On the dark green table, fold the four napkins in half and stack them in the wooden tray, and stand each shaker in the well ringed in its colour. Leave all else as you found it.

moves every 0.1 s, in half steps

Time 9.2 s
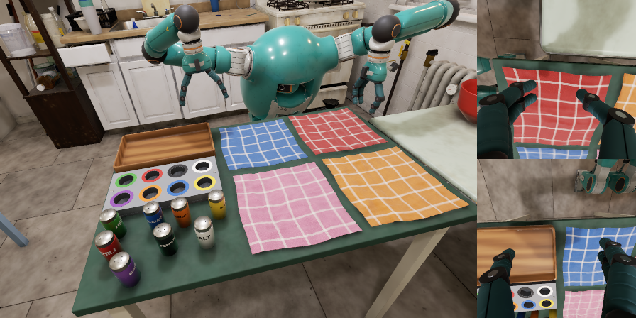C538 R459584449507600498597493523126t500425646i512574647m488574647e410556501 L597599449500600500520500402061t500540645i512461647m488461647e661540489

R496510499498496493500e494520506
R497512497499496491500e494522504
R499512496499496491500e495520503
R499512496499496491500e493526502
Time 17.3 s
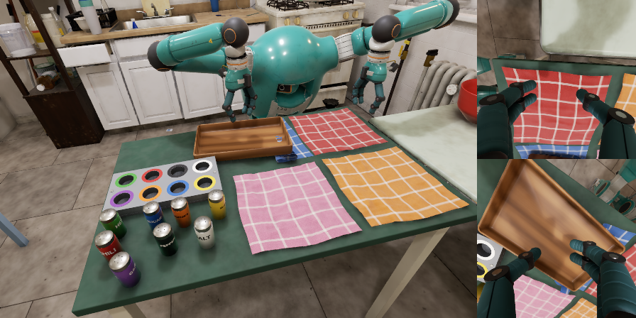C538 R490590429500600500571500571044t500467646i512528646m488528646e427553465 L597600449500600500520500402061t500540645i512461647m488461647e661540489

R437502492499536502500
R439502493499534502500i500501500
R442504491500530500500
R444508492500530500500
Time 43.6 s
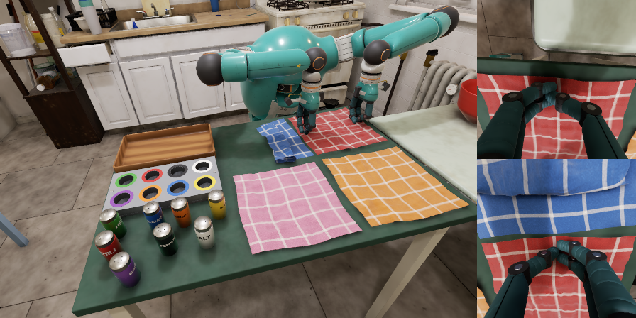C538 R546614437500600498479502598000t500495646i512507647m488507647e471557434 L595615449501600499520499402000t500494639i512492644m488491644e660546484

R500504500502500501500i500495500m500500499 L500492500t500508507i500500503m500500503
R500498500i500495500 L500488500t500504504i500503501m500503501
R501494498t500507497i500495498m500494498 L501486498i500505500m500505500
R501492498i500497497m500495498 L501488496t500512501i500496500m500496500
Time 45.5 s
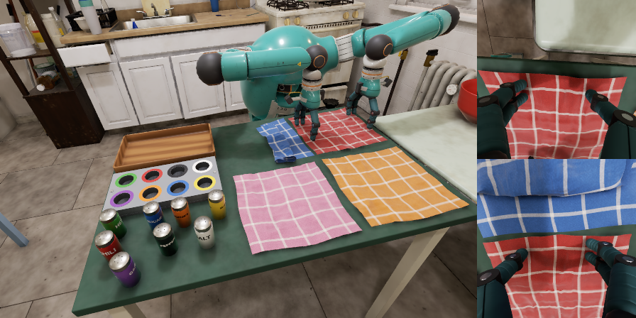C538 R546612437500600499479501598090t500446645i512553646m488553646e471556434 L595612449501600499520499402090t500554645i512447647m488447647e660545485

hold
R500502500 L500502500
R503504499 L500506500499500502500
R503506499502500501500 L499510502
R503506499 L499510502
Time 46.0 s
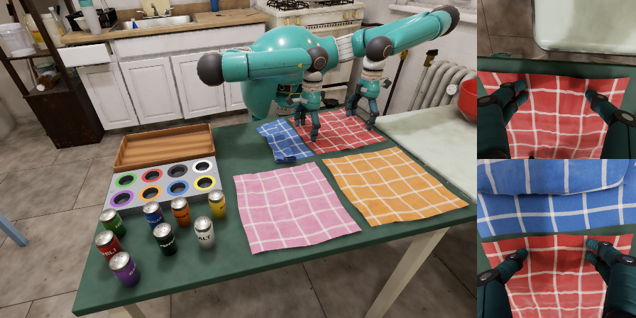C538 R547613437500600500479500598090t500446645i512553646m488553646e471557434 L595613449500600499520499402090t500554645i512447647m488447647e661545485

R502506501 L500510500
R502508501 L500510500
L499508502
R501504498 L497506501
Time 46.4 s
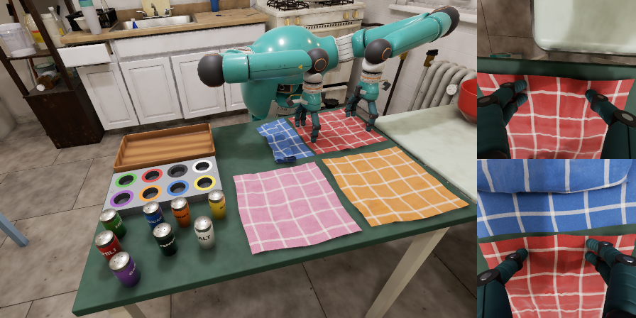C538 R547614437500600500479500598090t500446645i512553646m488553646e472557434 L595615449500600499520499402090t500554645i512447646m488447647e661546485

hold
R500504500 L500506500
hold
Rt500512500i500491500m500490500 Lt500489500i500509500m500508500
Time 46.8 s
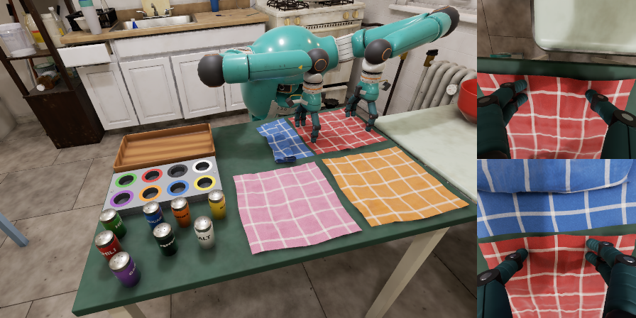C538 R547614436500600500479500598090t500446645i512553646m488553646e472557434 L595615449500600500520500402090t500554645i512447646m488447647e661546484

Rt500516500i500487500m500487500 Lt500485500i500513500m500512500
Rt500514500i500487500m500487500 L500504500m500512500
Rt500508500i500487500m500487500 Lt500494500i500513500m500513500
Ri500487500m500488500 Li500513500m500512500
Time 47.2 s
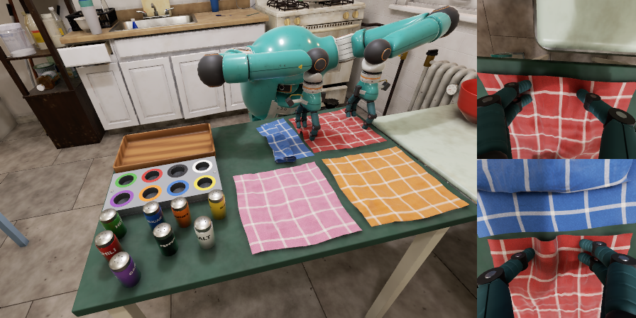C538 R547614437500600500479500598066t500458645i512541646m488540646e472557434 L595615450500600500520500402067t500540645i512455646m488457646e661546485

Rt500504500m500495500 Lt500498500i500513500m500512500
Rt500504500i500495500m500495500 Lt500496500i500511500m500506500
Rt500505500i500495500m500495500 Lt500496500i500505500m500505500
Rt500505500 Lt500495500i500499500m500505500
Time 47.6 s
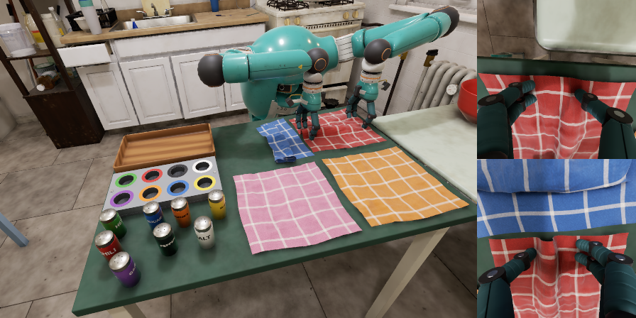C538 R547614437500600500479500598059t500461645i512537646m488536646e472557434 L595615450500600500520500402059t500537645i512460646m488462647e661546485

Rt500505500 Lt500496500
Rt500505500
Rt500501500i500499500m500499500 Lt500499500i500501500m500501500
Rt500513498i500490499m500490499 Lt500488497i500511499m500511498
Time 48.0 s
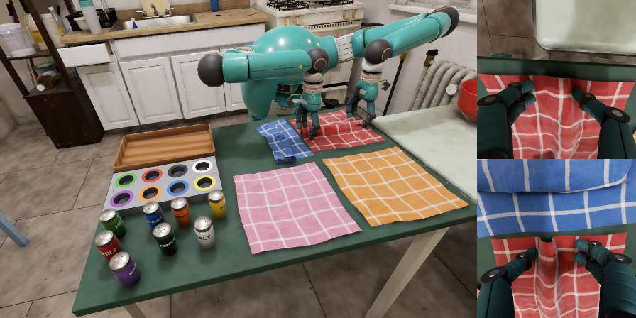C538 R547614437500600500479500598056t500463646i512536646m488535646e472557434 L595615450500600500520500402056t500534645i512459646m488462647e661546485

Rt500526493i500480496m500481496 Lt500476493i500521497m500520496
Rt500533488i500473493m500473493 Lt500469488i500528495m500527494
Rt500523491i500478494m500478494 Lt500478492i500524495m500520495
Rt500508499i500489499m500489499 Lt500491499i500513498m500511499
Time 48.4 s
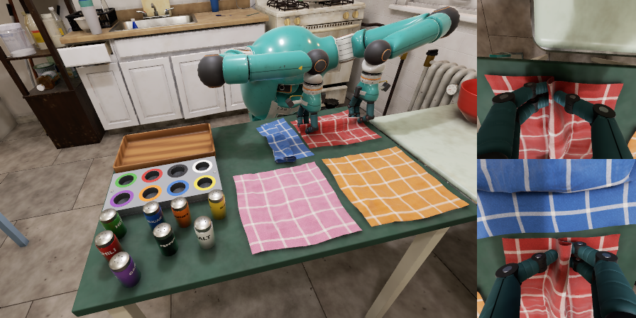C538 R547615436500600500479500598000t500495636i512510640m488509641e472557434 L595615449500600499521499402000t500503635i512485642m488488641e661547484

Rt500474510i500519506m500520506 Lt500529510i500485504m500482505
Rt500467510i500525506m500527506 Lt500534510i500480505m500478506
Rt500475506i500520504m500521504 Lt500526506i500484504
R500502500t500487502i500514502m500515502 Lt500509501i500488502m500488502
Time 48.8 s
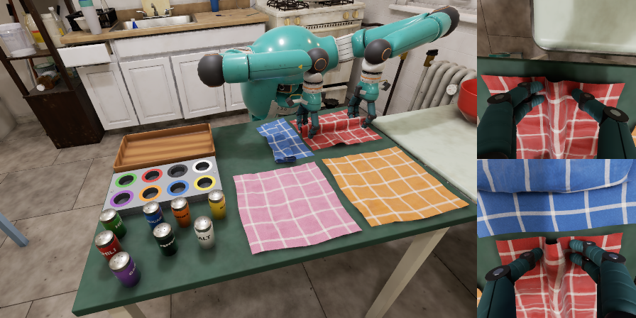C538 R547614436500600500479500598041t500470645i512528646m488528646e472557434 L595615449500600499521499402042t500532646i512473646m488474646e661546485

Rt500492501i500510501m500510501 Li500491502m500490501
Rt500495500 Li500490502m500491501
Rm500507500 Lm500492501
Li500490501m500493501
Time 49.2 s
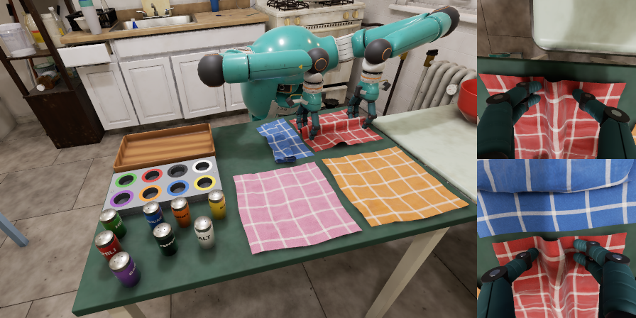C538 R547614436500600500479500598054t500463646i512534647m488534647e472557434 L595615449500600499521499402047t500534646i512471646m488467646e661546485

Rt500501500m500504500 Li500490501
Li500490501m500495501
Rt500502500m500500501 Lm500496501
Rt500503500i500503501 Lt500499500i500493501
Rm500498501 Lt500495500i500503501m500504500
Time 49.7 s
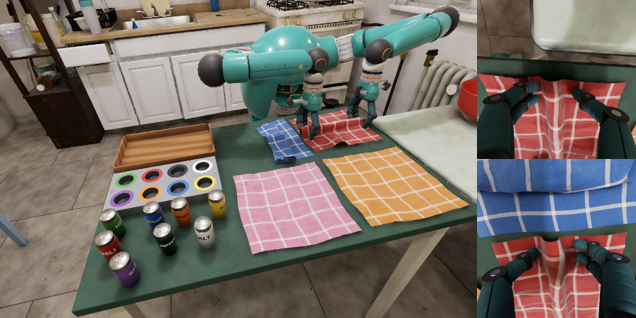C538 R547614436500600500479500598053t500465646i512534647m488536647e472557434 L595615449500600499520499402049t500533646i512467646m488466647e661546485

Rt500503499m500498500 Lm500505500
Ri500502500m500498500 Lt500495500i500504500m500505500
Rt500501500m500497500 Lt500494500i500505500m500505500
Ri500501500 Lt500494500m500505500
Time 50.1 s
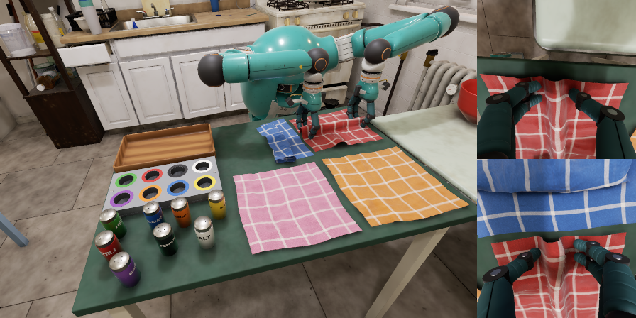C538 R547614437500600500479500598050t500467645i512534647m488535647e472557434 L595615449500600500520500402039t500526646i512470646m488470647e661546485

Rm500496500 Lt500494500i500505500m500505500
Lt500494500m500505500
Rm500496500 Lt500494500i500505500m500506500
Ri500500501 Lt500494500i500505500
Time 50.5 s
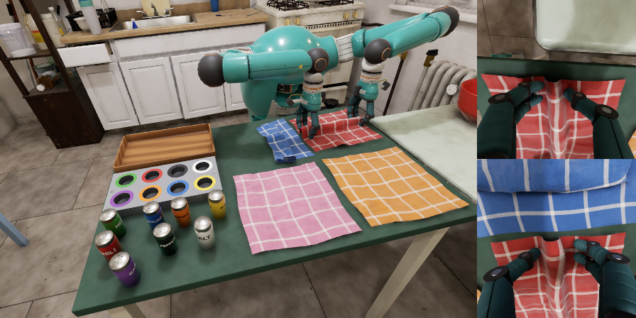C538 R547614437500600500479500598050t500466646i512534647m488534647e472557434 L595615450500600500520500402030t500519646i512473647m488471647e661546485

Rm500495500 Lt500494500i500505500m500501500
Lt500494500i500505500
Ri500499500m500496499 Lt500494500i500505500
Lt500494500i500505500
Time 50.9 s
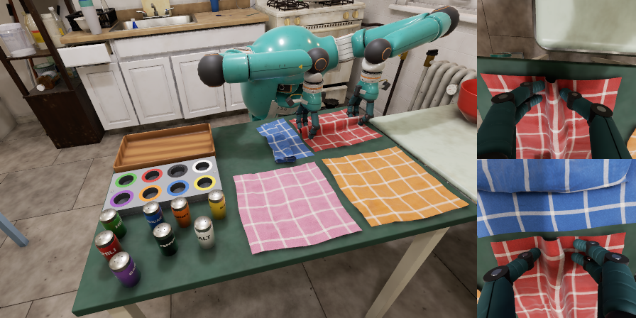C538 R547614437500600500479500598048t500467646i512533647m488530646e472557434 L595615449500600500520500402023t500513646i512476647m488471647e661546485

Lt500494500i500501500
Rm500501500 Lt500493499
Ri500498500m500502501 Lt500493499
Lt500493499
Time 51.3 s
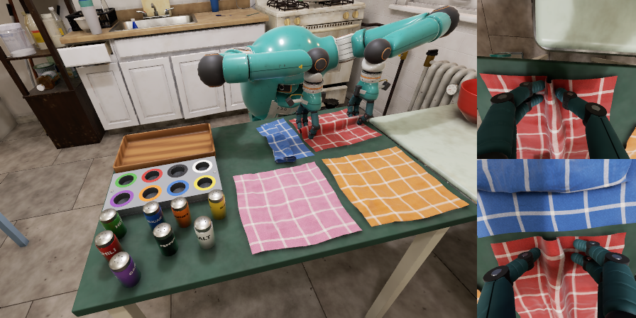C538 R547614437500600500479500598048t500467646i512534647m488531647e472557434 L595615449500600499521499402015t500506646i512475647m488472647e661546485

Rm500502500 L501506498t500494500i500501500
Ri500497500 Lt500493496i500507498m500507498
Lt500483489i500517495m500517495
Lt500476482i500526491m500526492
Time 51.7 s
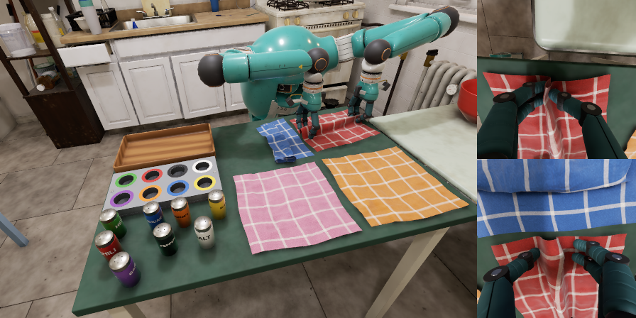C538 R547614437500600500479500598049t500467646i512534647m488532646e472557434 L595615449500600499521500402000t500495640i512482645m488481644e661546485

Ri500496500 Lt500480485i500522492m500521493
Lt500482487
Rt500501500 Li500520492
Lt500481487
Ri500495499
hold
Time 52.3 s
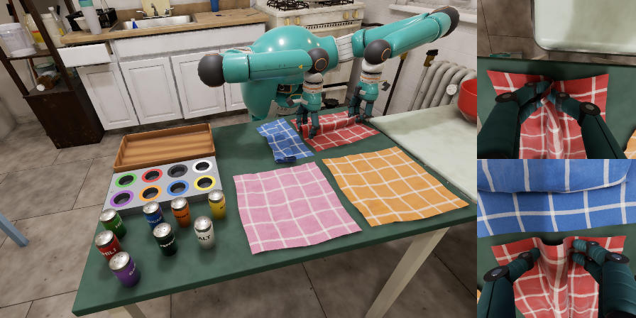C538 R547614437500600500479500598048t500467646i512532646m488532646e472557434 L595615449500600499521499402000t500494640i512483645m488483644e661546485

Li500521492m500517493
Lm500518493
Ri500501501 Lt500481486
Ri500503501
hold
hold
Ri500504501m500499501
hold
Rt500499500i500505501
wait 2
Ri500504500
Rm500498500
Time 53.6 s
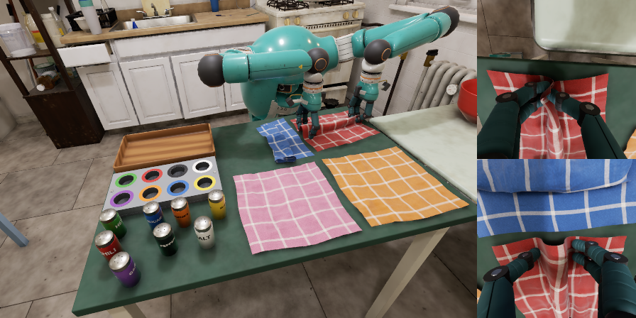C538 R547614436500600500479500598048t500467645i512532647m488532647e472557434 L595615449500600499521499402000t500494641i512483645m488483644e661546485

Ri500504500
hold
hold
Ri500501500
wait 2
Ri500500501
hold
Ri500499500
hold
Rm500499499
Ri500499500
hold
Ri500498500m500501500
hold
Rt500501500
Ri500497500
hold
R501502498
R501500498i500496500
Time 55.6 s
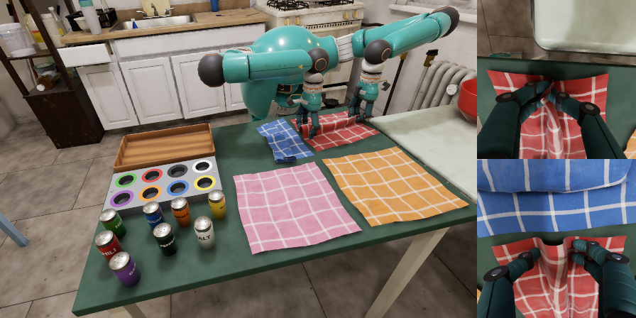C538 R547614436500600500479500598048t500467645i512533647m488532646e472557434 L595615449500600499521499402000t500494641i512483645m488483644e661546485

R499498497
hold
R500498500i500499500
Ri500501500
Ri500502500
hold
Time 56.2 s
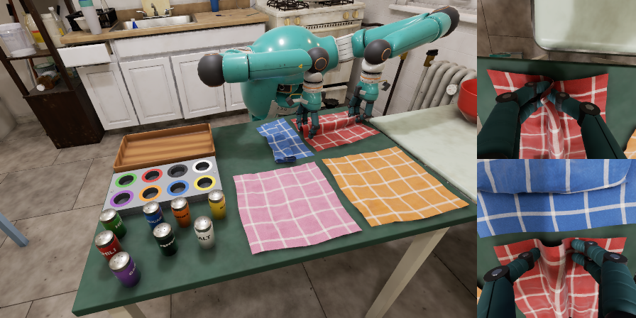C538 R547614436500600500479500598047t500467645i512531647m488532646e472557434 L595615449500600499521499402000t500494640i512483645m488483644e661546485

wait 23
Rt500498500i500502500m500502500
hold
Rt500498500
hold
Rt500502500i500498500m500498500
Rt500505500i500495500m500496500
hold
Rt500505500i500495500m500496500
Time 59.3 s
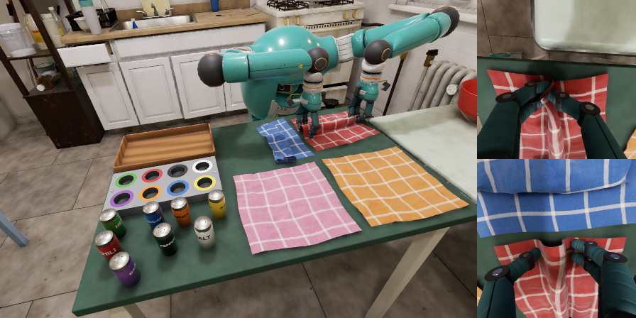C538 R547614436500600500479500598045t500468645i512531647m488531646e472557434 L595615449500600499521499402000t500494640i512483645m488483644e661546485

Rt500505500i500495500m500496500
Rt500505500i500495500m500496500
Rt500505500i500495500m500496500
Rt500505500i500495500m500496500
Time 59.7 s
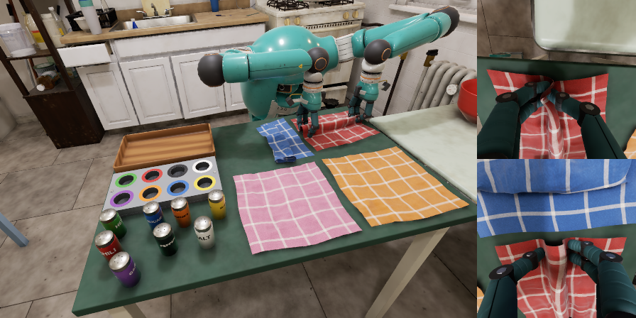C538 R547614436500600500479500598033t500475645i512524647m488526646e472557434 L595615449500600499521499402000t500494640i512483645m488483644e661546485

Rt500505500i500495500m500496500
Rt500505500i500495500m500496500
Rt500505500i500495500m500496501
Rt500505500i500495500m500496501
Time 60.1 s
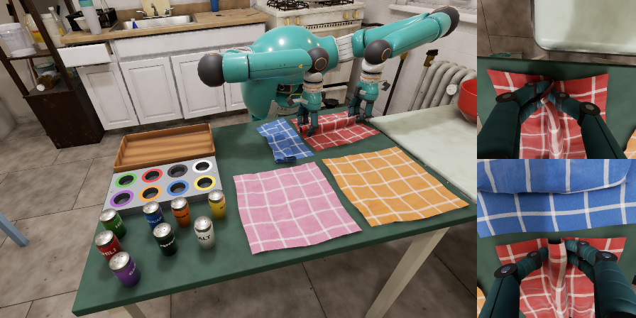C538 R547614436500600500479500598023t500480645i512519647m488522646e472557434 L595615449500600499521499402000t500494640i512483645m488483644e661546485

Rt500505500i500495500m500496500
Rt500505500i500495500m500494500
Rt500505500i500495500m500494500
Rt500505500i500495500m500495500
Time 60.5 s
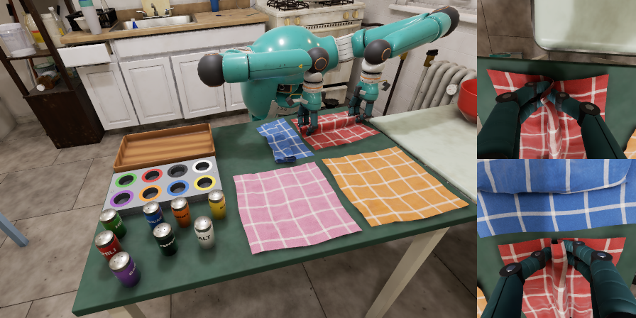C538 R547614436500600500479500598010t500487645i512513647m488516647e472557434 L595615449500600499521499402000t500494640i512483645m488483644e661546485

Rt500505500i500495500m500494500
Rt500505500i500495500m500494500
Rt500505500i500495500m500494500
Rt500505500i500494500m500494500
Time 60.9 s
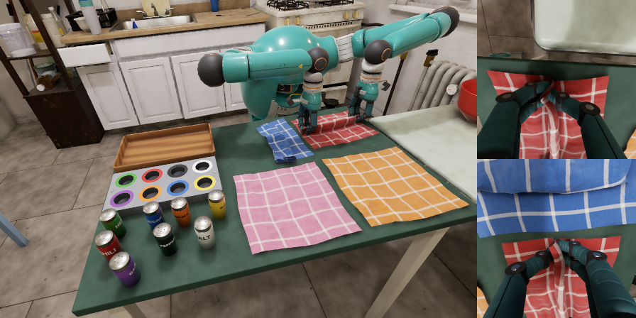C538 R547614436500600500479500598000t500492646i512508647m488510647e472557434 L595615449500600499521499402000t500494640i512483645m488483644e661546485

Rt500506500i500494500m500494500
Rt500502499i500493499m500493499
Rm500491498
Rt500514494i500489495m500488495
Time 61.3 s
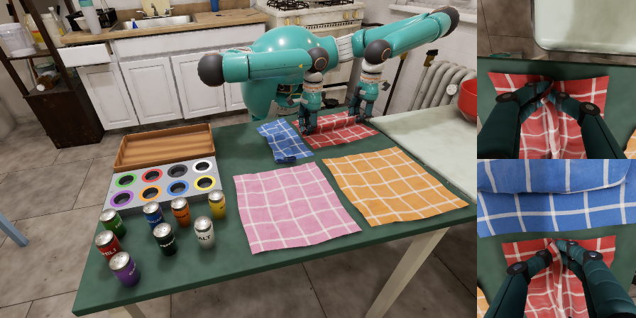C538 R547613436500600500479500598000t500491647i512506648m488507648e472557434 L595615449500600499521499402000t500494640i512483645m488483644e661546485

Rt500526486i500481490m500481490
Rt500535477i500473484m500474484
hold
hold
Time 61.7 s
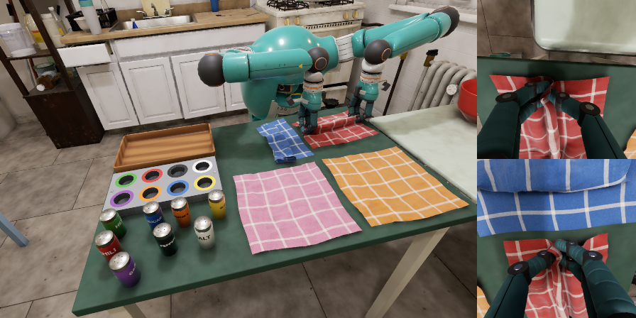C538 R547613436500600500479500598000t500494646i512505648m488504646e472557434 L595615449500600499521499402000t500494640i512483645m488483644e661546485

Rm500477486
Rt500531479
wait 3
Rm500478487
hold
hold
R498498499 L502498501
R496492499 L502492501
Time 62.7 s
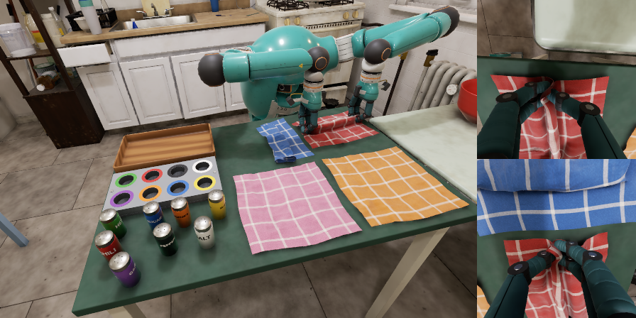C538 R547613437500600500479500598000t500495646i512505648m488503645e472557434 L595615449500600499521499402000t500494641i512483645m488483644e661546485

R496486499 L500486500
R499482497 L500482500
R499480497 L502478501
R500476500 L502476501
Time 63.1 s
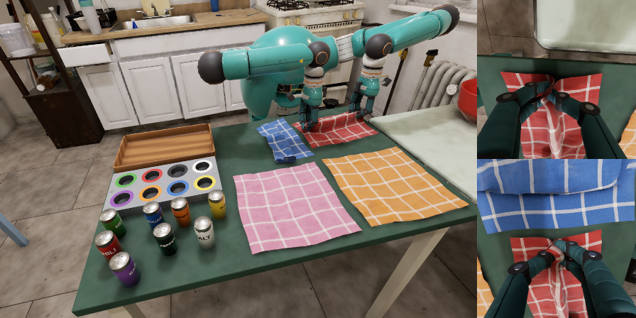C538 R547609436500600500479500598000t500495646i512505648m488503645e472555434 L595610449500600499521499402000t500494641i512483645m488483644e661545485

R498474499 L502474501
R498474499 L502472501
R498472499 L500470500
R498470499 L500468500
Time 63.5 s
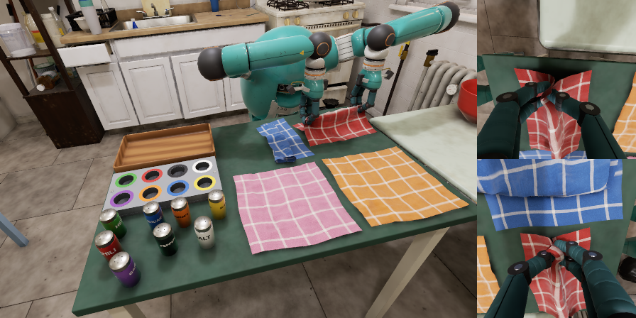C538 R547603437500600500479500598000t500495646i512505648m488503645e473553435 L595604449500600499521499402000t500494641i512483645m488483644e660543486

R500468500 L503468499501500498500
R500468500 L502466501
R498468499e502478507 L500468500
R498468499 L500468500
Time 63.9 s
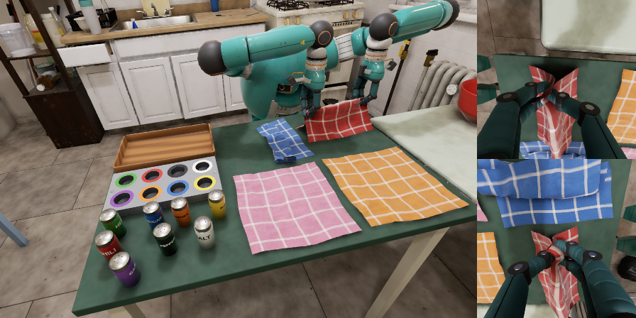C538 R547596437500600500479500598000t500495646i512505648m488503645e473549436 L595597449500600499521499402000t500494641i512483645m488483644e660541487

R500468500 L500468500
R500470500 L500470500
R500470500 L502470501
R500472500 L501470498e499502497
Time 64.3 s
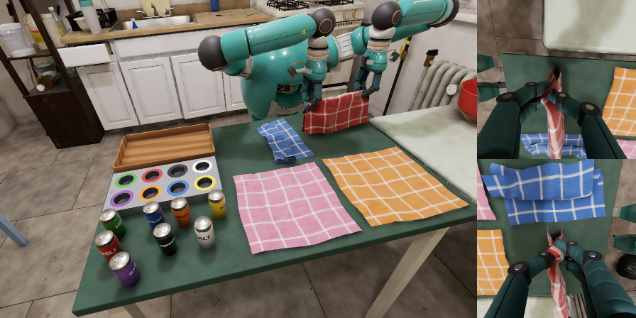C538 R547589437500600500479500598000t500495646i512505648m488503645e474546437 L595590449500600499521499402000t500494641i512483645m488483644e659538488

R500474500 L501472498
R498476499 L502476501502500501500
R498478499 L502478501
R500482500 L500482500
